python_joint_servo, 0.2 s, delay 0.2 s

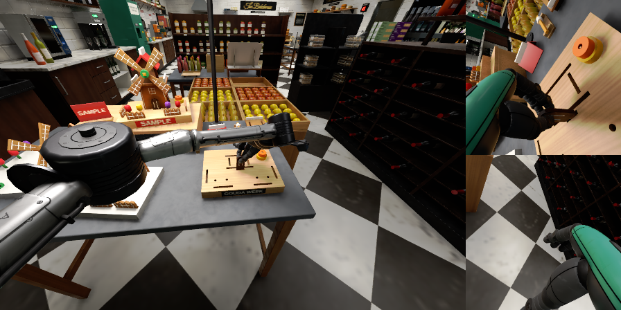R joints 85 135 -44 132 97 -81 43, 278 -487 293, 1 0 -100, 78 -62 1, 96, tips 15 -12 123, 21 106 124, 4 106 125, -13 107 122, -28 104 102. L joints 98 -5 -95 69 45 -96 67, 578 -75 92, 5 41 -91, -100 -2 -6, 2, tips 15 -39 125, 24 -56 126, 6 -56 125, -10 -43 56, -22 -42 51. Torso joints 208. Base. Head -4 30. Camera 165 -7 447, 77 -7 -63, -8 -100 1
right.servo_j([1.488, 2.354, -0.771, 2.300, 1.691, -1.407, 0.749])
right.gripper.move(0.096)
right.move_thumb(0.015, -0.012, 0.123)
right.move_index(0.021, 0.106, 0.124)
right.move_middle(0.004, 0.106, 0.125)
right.move_ring(-0.013, 0.107, 0.122)
right.move_little(-0.028, 0.104, 0.102)
left.servo_j([1.718, -0.096, -1.650, 1.199, 0.788, -1.669, 1.175])
left.gripper.move(0.002)
left.move_thumb(0.015, -0.039, 0.125)
left.move_index(0.024, -0.056, 0.126)
left.move_middle(0.006, -0.056, 0.125)
left.move_ring(-0.010, -0.043, 0.056)
left.move_little(-0.022, -0.042, 0.051)
torso.move(0.208)
base.move(0.000, 0.000, 0.000)
head.move(-0.078, 0.517)

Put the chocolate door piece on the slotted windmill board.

left.servo_j([1.706, -0.099, -1.658, 1.194, 0.779, -1.660, 1.182])
left.gripper.move(0.000)
left.move_thumb(0.017, -0.053, 0.120)
left.move_index(0.022, -0.049, 0.123)
left.move_middle(0.006, -0.049, 0.122)
left.move_ring(-0.010, -0.043, 0.055)
left.move_little(-0.022, -0.042, 0.050)
